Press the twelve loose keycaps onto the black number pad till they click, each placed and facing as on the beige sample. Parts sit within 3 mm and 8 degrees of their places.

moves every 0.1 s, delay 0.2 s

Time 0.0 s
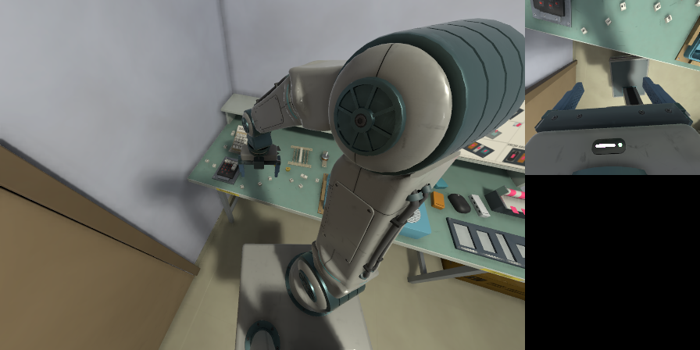C553 R497628349500600500600500501110e530518285

hold
B500500502
B500500505
B500500512
B500500518
B500500524
B500500529
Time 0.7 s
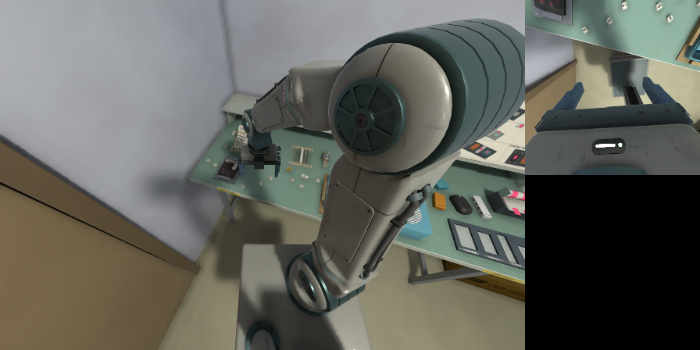C553 R497628349500600500600500501110e530518285

B500500535
B500500540
R499500500 B500500544
B500500549
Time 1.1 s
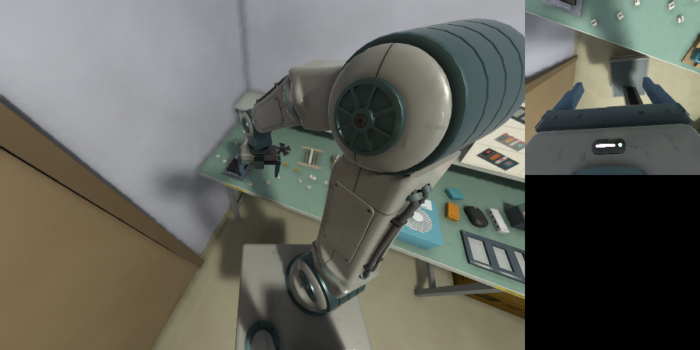C553 R497628349500600500600500501110e530518285

B500500554
R500500499 B500500559
B500500562
B500500566
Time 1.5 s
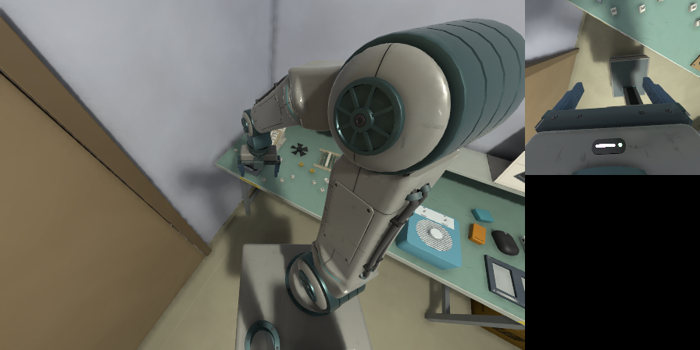C553 R496628349500600500600500501110e530518286

B500500570
B500500574
B500500577
B500500580
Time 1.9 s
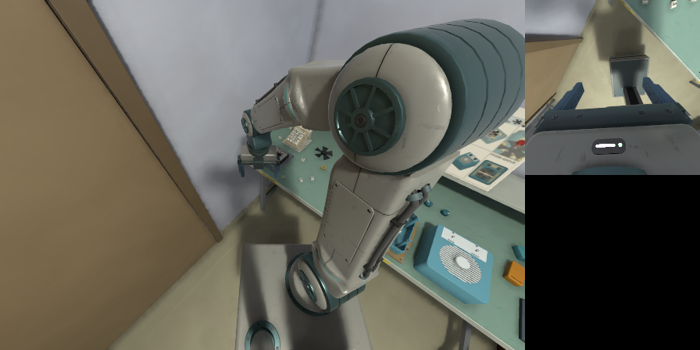C553 R496628349500600500600500501110e530518285

B500500582
B500500584
B500500586
B500500587
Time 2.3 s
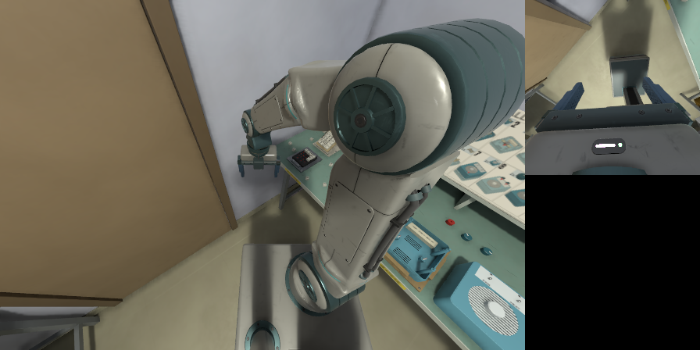C553 R496628349500600500600500501110e530518285

B500500588
B500500588
B500500589
B500500589
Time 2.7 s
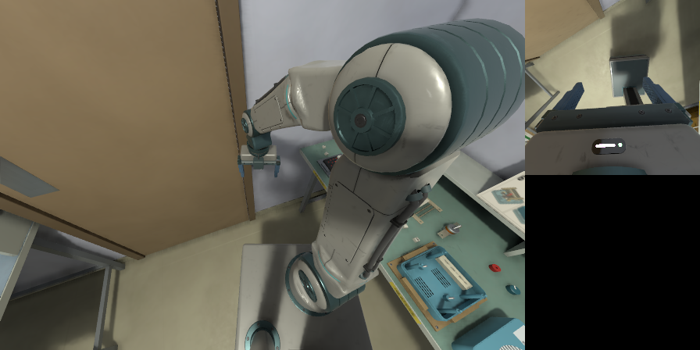C553 R496628349500600500600500501110e530518285

B500500588
B500500586
B500500585
B500500583
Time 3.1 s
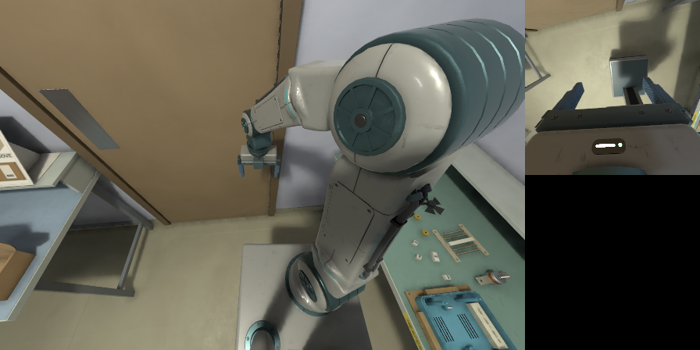C553 R496628349500600500600500501110e530518285

B500500581
B500500578
B500500576
B500500572
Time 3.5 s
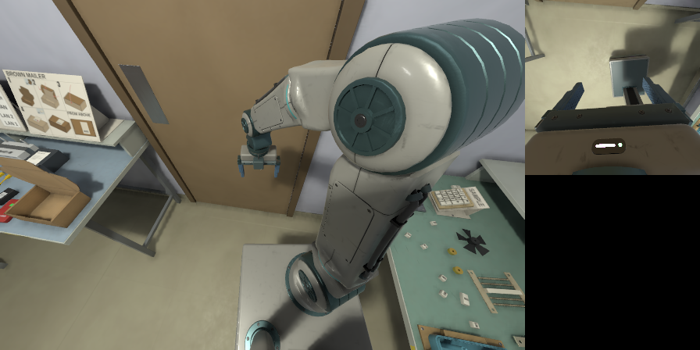C553 R496628349500600500600500501110e530518285

B500500568
B500500564
B500500560
B500500556
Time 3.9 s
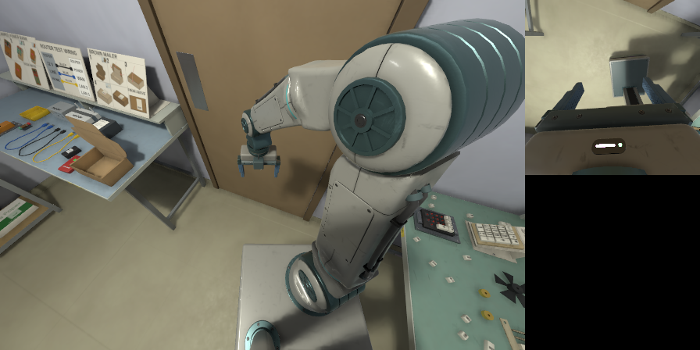C553 R496628349500600500600500501110e530518286

B500500551
B500500547
B500500541
B500500536
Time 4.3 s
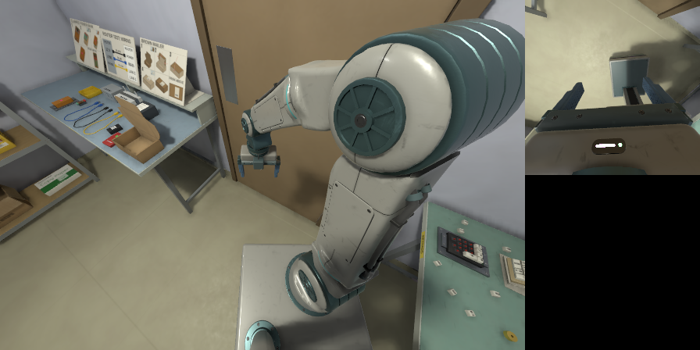C553 R496628349500600500600500501110e530518285

B500500530
B500500525
B500500520
R501500501 B500500514
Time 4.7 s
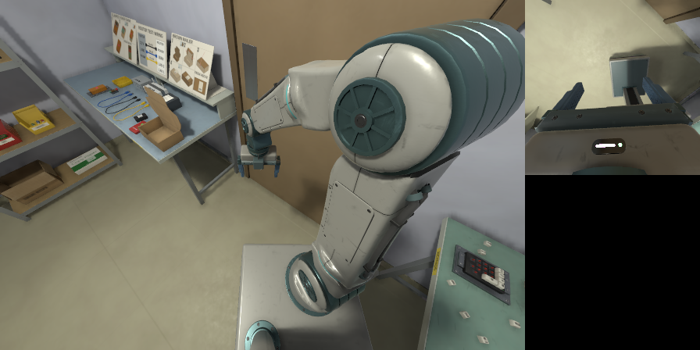C553 R496628349500600500600500501110e530518285

B500500508
hold
B501500497
B502500491
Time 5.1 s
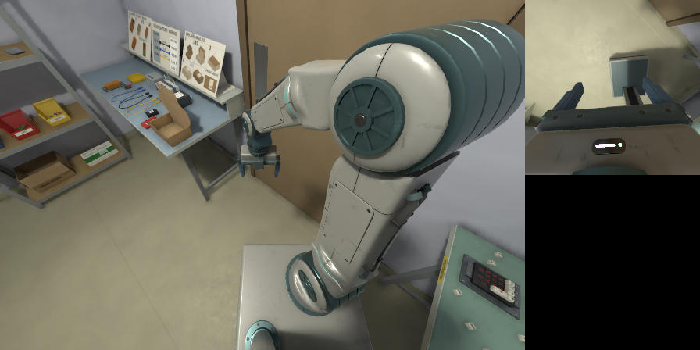C553 R497628349500600500600500501110e530518286

B504500484
B505500479
R501500500 B506500474
B508500470
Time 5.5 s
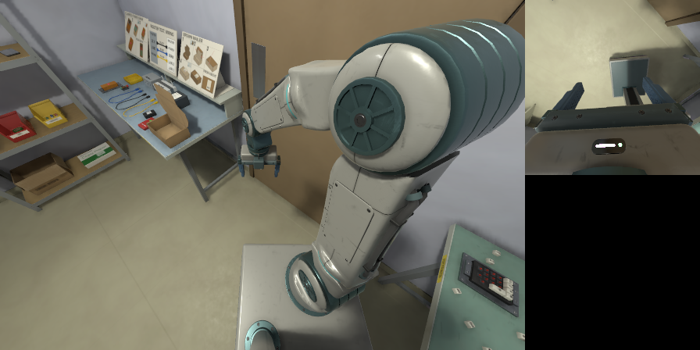C553 R497628349500600500600500501110e530518286

B509500465
B510500460
B511499455
B513499451
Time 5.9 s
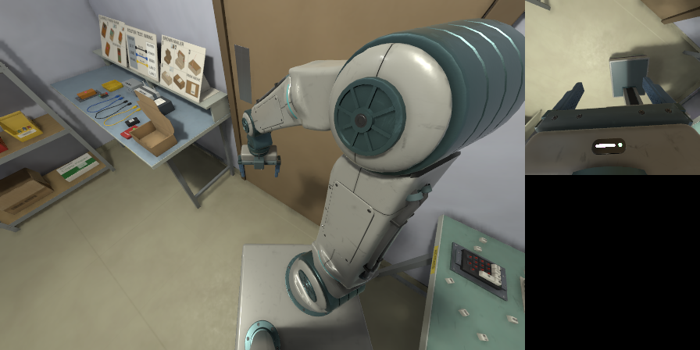C553 R497628349500600500600500501110e530518285

R501500501 B514499447
B515499444
B516499439
B517499436
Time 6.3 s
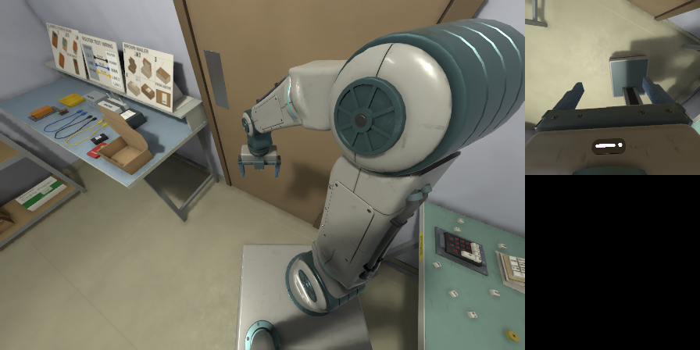C553 R497628349500600500600500501110e530518285

B518499432
B519499429
B520499425
B520498422
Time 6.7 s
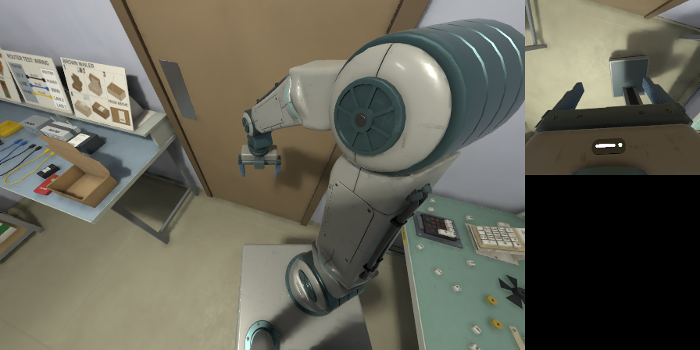C553 R497628349500600500600500501110e530518286

B521498419
B521498418
B522498418
B522498416
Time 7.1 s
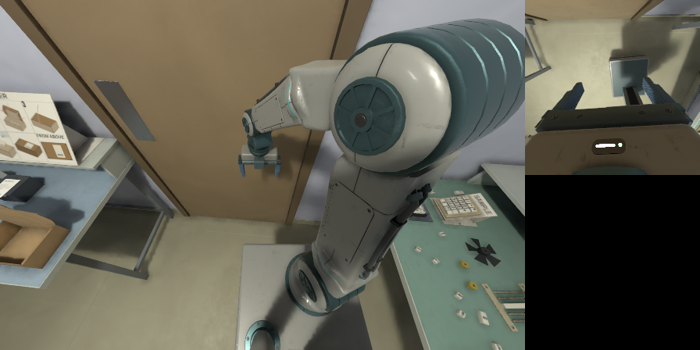C553 R497628349500600500600500501110e530518286

B522498414
B523498413
B523498413
B523498413
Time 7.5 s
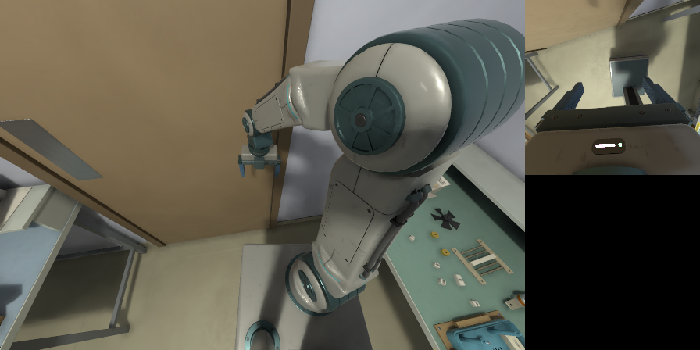C553 R497628349500600500600500501110e530518285

B523498413
B523498413
B522498414
B522498415
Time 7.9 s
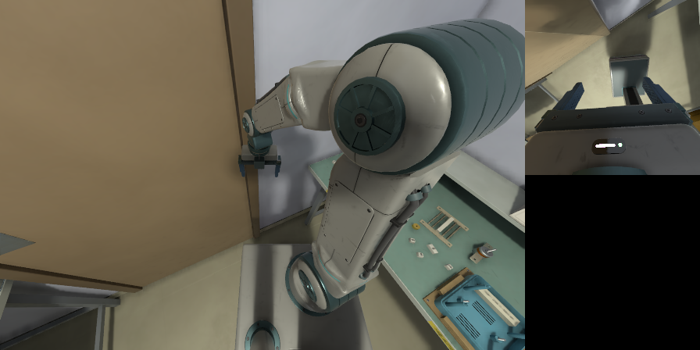C553 R497628349500600500600500501110e530518286

B522498417
B521498419
B521498421
B520498423
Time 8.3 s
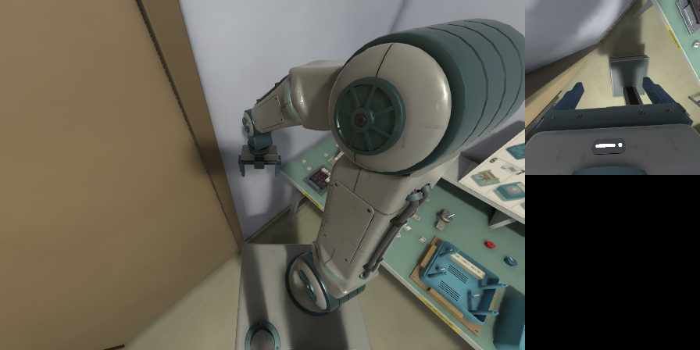C553 R497628349500600500600500501110e530518286

B519498426
B519498429
B518498432
B517498436
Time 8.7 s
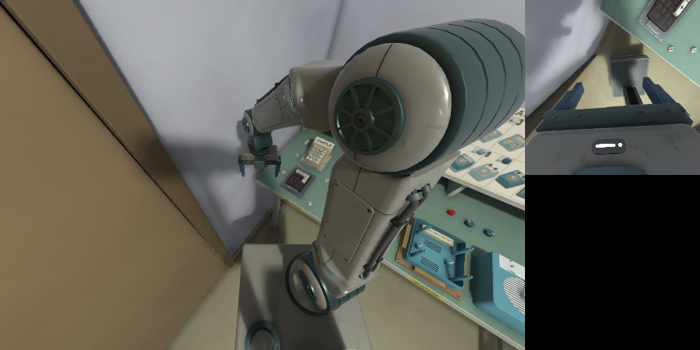C553 R497628349500600500600500501110e530518285

B516498439
B515498443
B514498447
B513498452
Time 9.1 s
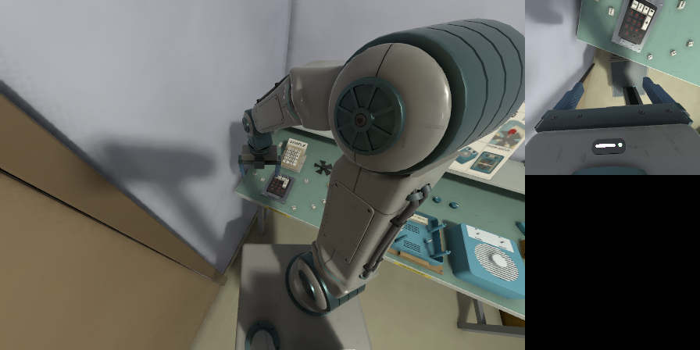C553 R497628349500600500600500501110e530518286

B511498456
B510498460
B509498465
B508498470
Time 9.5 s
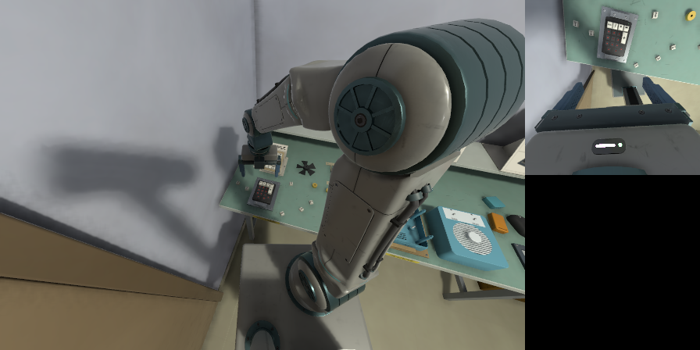C553 R497628349500600500600500501110e530518285

B506499475
B505499479
B503499484
R499500500 B502499489
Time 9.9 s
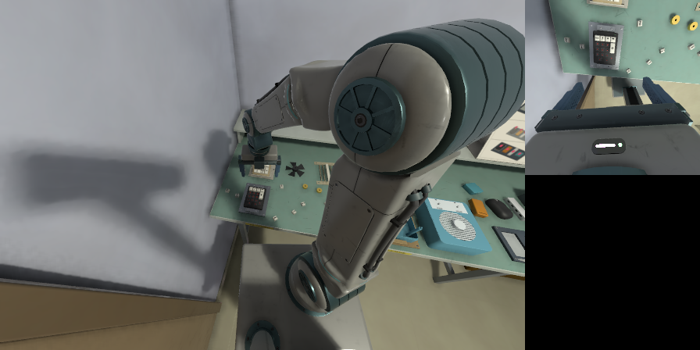C553 R497628349500600500600500501110e530518285

hold
hold
hold
R500503500500495500500 B500500500
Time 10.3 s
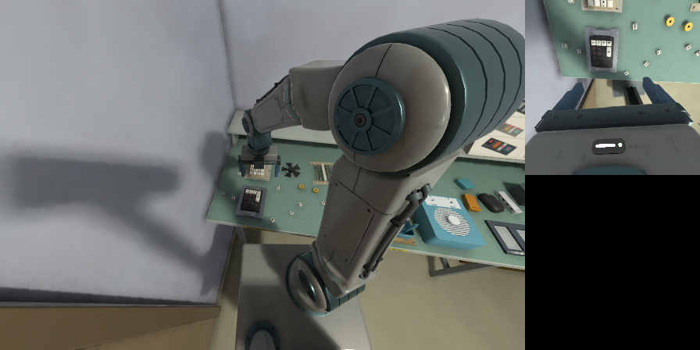C553 R497628349500600500600500501110e530518286

R501507501500488500500
R502514503501478500500
R502519504501470500500
R502523504501464500500
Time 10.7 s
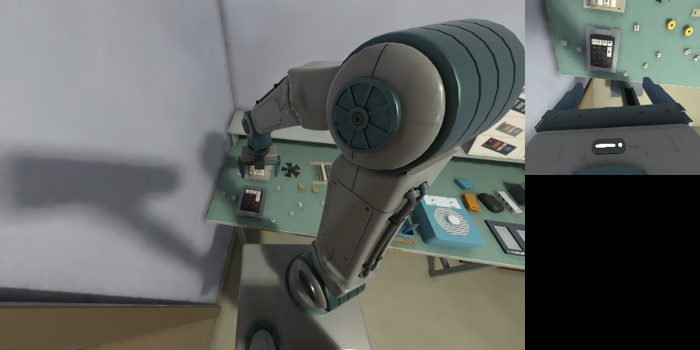C553 R497630349500600500600500509110e530519287

R501525505501460500500
R501525505501459501500
R502525505501459501500
R502526504501459502500
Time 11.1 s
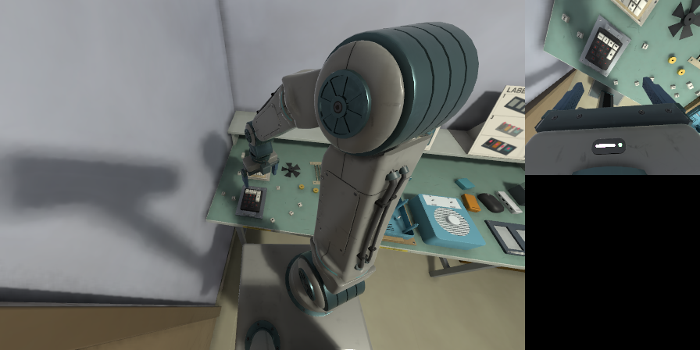C553 R497639351499600501582500557110e528520293

R502526504501459502500
R502526504501460501500
R501525504500460501500
R501524504500462502500
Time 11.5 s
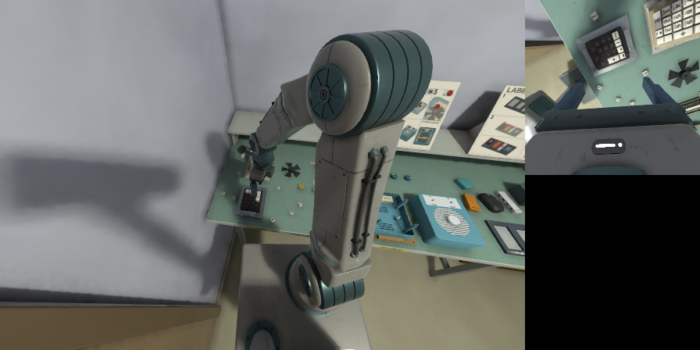C553 R498650353496600501534500594110e528524304

R502522504500466502500
R502516502500474501500
R500510501500484500500
R500505501500492500500
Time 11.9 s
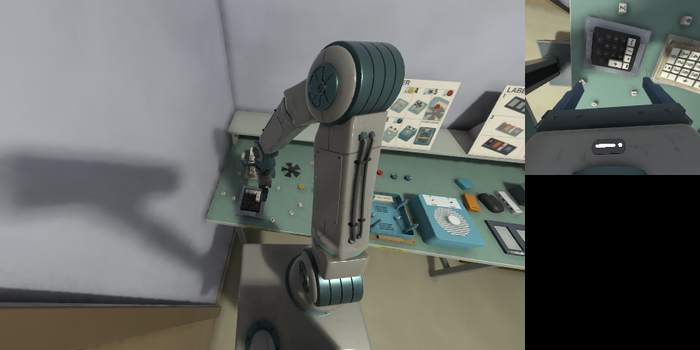C553 R499661355494600498479500598110e531529315

hold
hold
hold
R500500499
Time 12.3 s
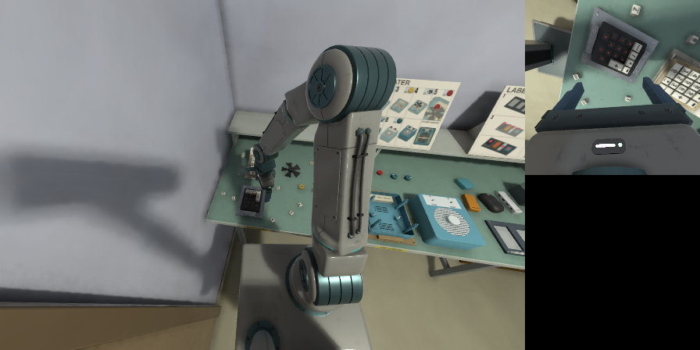C553 R499664355494600497464500593110e532531319

hold
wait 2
R502502497501506499489
R504504493501513498460
R506508487501523496500
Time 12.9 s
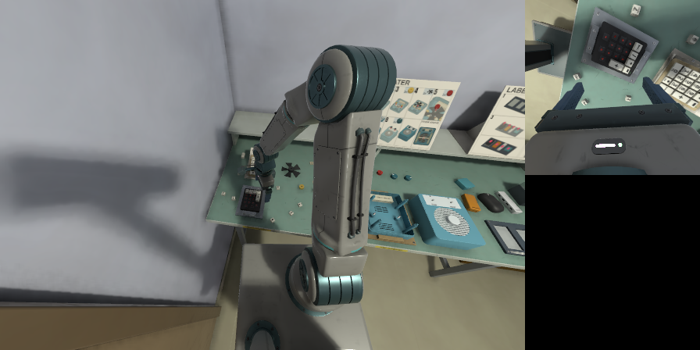C553 R499664355494600497464500593110e532531319

R510513481501532494472
R511515477500539492500
R512516475499541491492
R512517475497542492500
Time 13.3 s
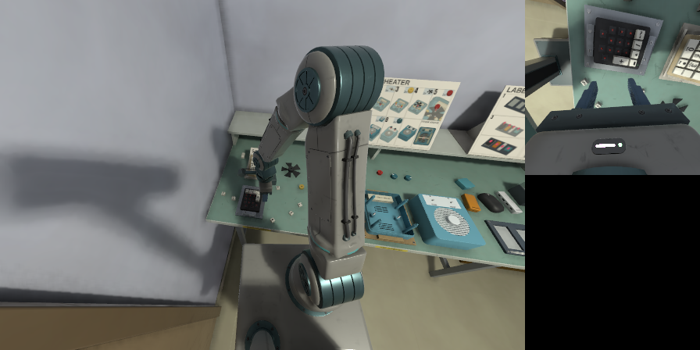C553 R502668349501600500503500600046e522531315

R512517474496542493500
R512518475496539493500
R510518476496535494500
R507516483496525497500
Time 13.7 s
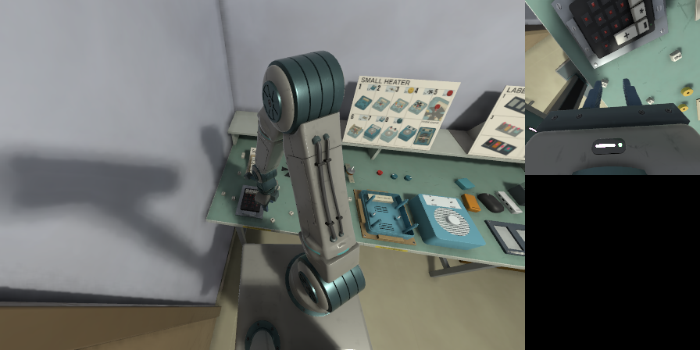C553 R507674339509599493555500584038e513533316

R504511489497515498500
R502506495499507499500
hold
hold
